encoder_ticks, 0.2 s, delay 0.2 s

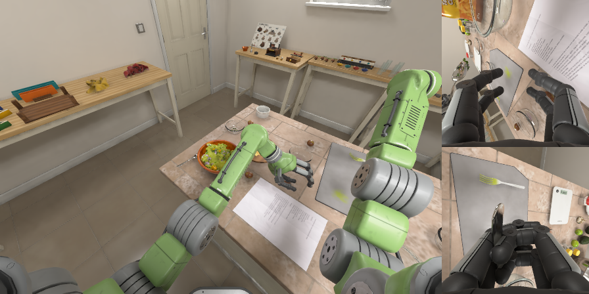R joints 34 44 64 10 22 -126 123, 545 -624 223, -1 -44 -90, -50 -78 39, 0, tips 21 27 116, 18 -11 77, -18 -15 81, -18 19 115. L joints -36 18 61 32 82 -111 -26, 454 -291 134, -23 -71 -66, 18 63 -75, 42, tips 19 29 147, 18 -29 147, -18 -29 146, -18 29 147. Torso joints 708. Base. Head 0 45. Camera 123 -6 647, 71 0 -71, 0 -100 0
2436,2543,2773,2161,2301,615,3448,0,21,27,116,18,-11,77,-18,-15,81,-18,19,115,1642,2257,2741,2409,2979,785,1752,42,19,29,147,18,-29,147,-18,-29,146,-18,29,147,708,0,0,2048,2048,2557

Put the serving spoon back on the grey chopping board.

2442,2534,2788,2162,2309,608,3447,0,20,32,106,18,-14,81,-18,-17,86,-18,26,102,1636,2245,2751,2416,2975,784,1759,42,19,29,147,18,-29,146,-18,-30,146,-18,29,147,708,27,-4,2081,2049,2557
